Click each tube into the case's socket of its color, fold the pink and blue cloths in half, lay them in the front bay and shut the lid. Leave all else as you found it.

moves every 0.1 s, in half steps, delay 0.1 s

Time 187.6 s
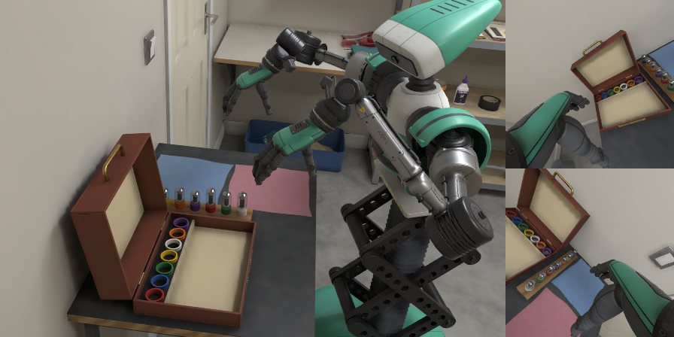C531 R506657584499600500401499488096t515488623i521606624m504606625r487607622l472604602e550638666 L525644484500600500599500513096t515512623i521394624m504394625r487393622l472396602e605645446

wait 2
Li501500500r500511501l500502501
Li502500500m501500500r500542494l502524507
Li502500500m502500500r502564467l506554496
Lr503551448l507561468
Lr502524456l504538454
Lr501504479l502512463
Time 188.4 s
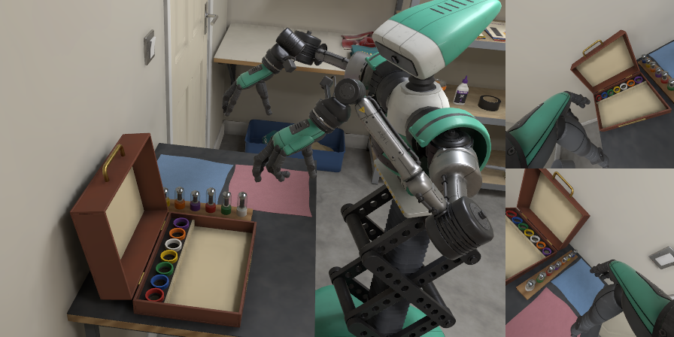C531 R506657584499600500401499488096t515488623i521606624m504606625r487607622l472604602e550638666 L525644484500600500599500513096t515512623i523394624m506394625r489457591l477450598e605645446

Ll500500483
Lr500499495l501500494
hold
Ri501500500r500489501l500498501 Lr500500498
Ri502500500m501500500r500458494l502476507 Lr500500499
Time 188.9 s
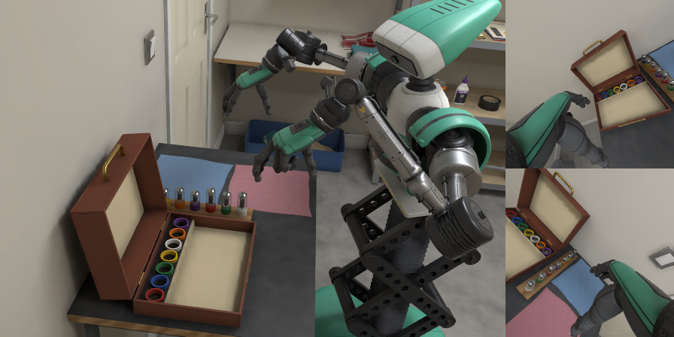C531 R506657584499600500401499488096t515488623i521606624m504606625r487607622l472604602e550638666 L525644484500600500599500513096t515512623i523394624m506394625r490460567l479461560e605645446

Rm502500500r502437467l506446496
Rm502500500r503449447l507439468
Ri501500500r502476456l505461455
Rr501496479l501489465
Rl500501483
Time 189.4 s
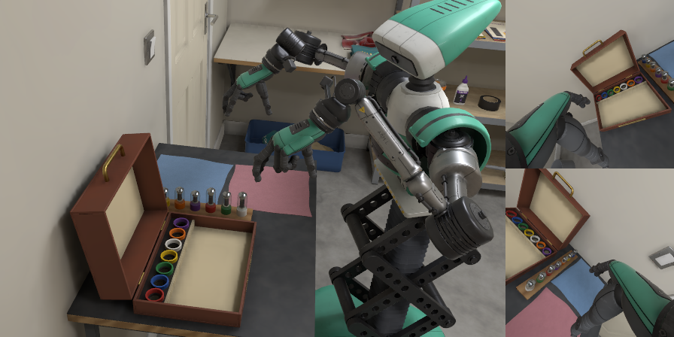C531 R506657584499600500401499488096t515488623i523605624m506606625r490540574l479538577e550638666 L525644484500600500599500513096t515512623i523394624m506394625r490460566l479461559e605645446

Rr500500498
Rr500501496l501500497 B503503504
B509511516
Rr500500498 B517522531
Rr500500499 B524533545
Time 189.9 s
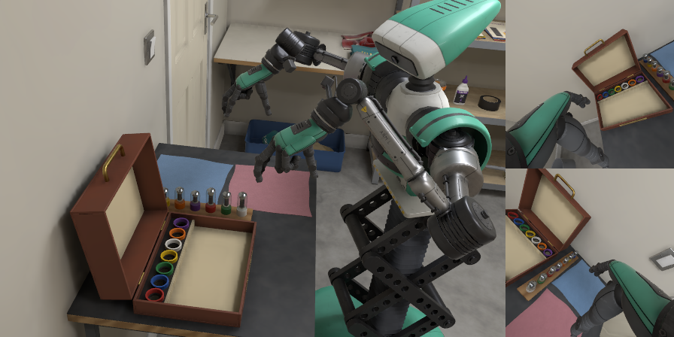C531 R505656581499600499401499486096t515488623i524605624m506606625r490540567l479539560e547638662 L526643481499600499599501514096t515512623i523394624m506394625r490460566l479461559e606645443

R494502485 B529540553
B531542557
B530541556
B527537551
L506494508 B521529541
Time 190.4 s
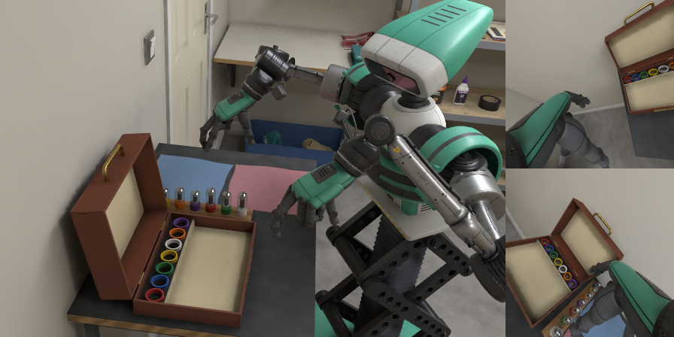C531 R494657532500600500405500467096t515488623i524605624m506606625r490540566l479539560e520638622 L534645438500600500594500533096t515512623i523394624m506394625r490460566l479461559e620645419

B514518527
B506507511
hold
hold
hold
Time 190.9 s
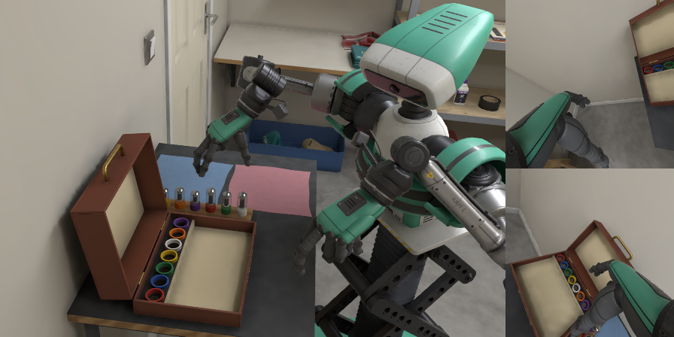C531 R493657511500600500409500459096t515488623i524605624m506606625r490540566l479539560e511638603 L540645421500600500591500541096t515512623i523394624m506394625r490460566l479461559e628645409

hold
hold
hold
hold
hold
